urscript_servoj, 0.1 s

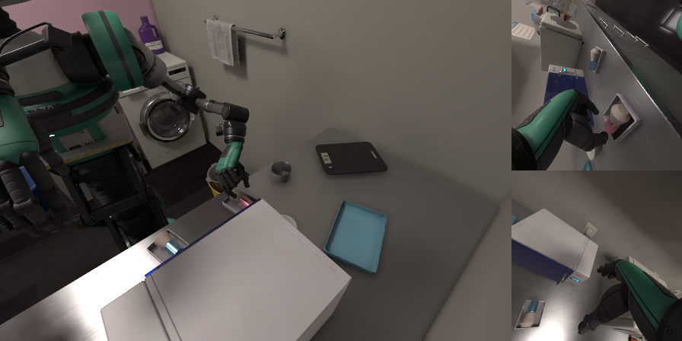R joints 85 11 -60 99 47 -110 68, 472 48 337, 0 -1 -100, 100 0 0, 96, tips 15 -12 123, 21 106 124, 4 106 125, -13 107 122, -28 104 102. L joints -23 33 28 121 73 -68 -89, 384 360 69, 52 16 -84, -30 95 0, 23, tips 15 -20 125, 15 -73 125, 6 -43 74, -10 -40 66, -22 -39 60. Torso joints 337. Camera 818 186 568, -65 35 -68, 52 85 -6
servoj([1.4794, 0.1870, -1.0533, 1.7245, 0.8118, -1.9233, 1.1853]) # right
rq_move(0) # right
set_thumb([0.015, -0.012, 0.123]) # right
set_index([0.021, 0.106, 0.124]) # right
set_middle([0.004, 0.106, 0.125]) # right
set_ring([-0.013, 0.107, 0.122]) # right
set_little([-0.028, 0.104, 0.102]) # right
servoj([-0.4077, 0.5836, 0.4966, 2.1142, 1.2703, -1.1894, -1.5553]) # left
rq_move(194) # left
set_thumb([0.015, -0.020, 0.125]) # left
set_index([0.015, -0.073, 0.125]) # left
set_middle([0.006, -0.043, 0.074]) # left
set_ring([-0.010, -0.040, 0.066]) # left
set_little([-0.022, -0.039, 0.060]) # left
set_torso([0.337])

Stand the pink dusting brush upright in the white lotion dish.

servoj([-0.4088, 0.5795, 0.4901, 2.1065, 1.2672, -1.1818, -1.5641]) # left
set_index([0.016, -0.073, 0.126]) # left
set_middle([0.006, -0.043, 0.075]) # left
set_ring([-0.010, -0.040, 0.067]) # left
set_little([-0.020, -0.039, 0.060]) # left
